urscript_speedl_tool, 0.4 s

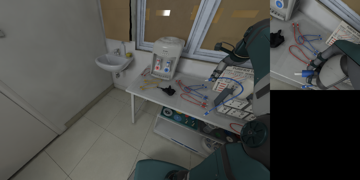R 423 275 404, -18 98 -8, 64 18 75, 7, tips 12 33 124, 23 55 126, 4 55 125. Base. Camera 1397, 0 66 75, 100 0 0

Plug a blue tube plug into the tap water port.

speedl(in_tool([-0.007, -0.009, -0.009, 0.00, 0.00, 0.01]), a=5)
rq_move(255)
set_thumb([0.000, 0.000, 0.000])
set_index([0.000, 0.000, 0.000])
set_middle([0.000, 0.000, 0.000])
set_base([0.000, 0.000, 0.000])
